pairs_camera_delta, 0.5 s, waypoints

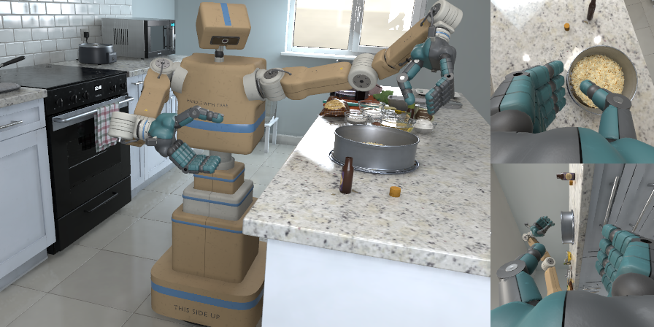R -94 -62 1344, 98 17 -9, -13 94 33, 111, tips 0 -70 181, 43 67 184, 14 67 184, -14 67 184, -43 67 184. L 487 -180 1311, -33 92 -21, -86 -20 47, 30, tips 0 30 180, 43 -27 184, 14 -27 184, -14 -27 184, -43 -27 184. Camera 1324, 4 -95 -31

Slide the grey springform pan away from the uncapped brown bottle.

done
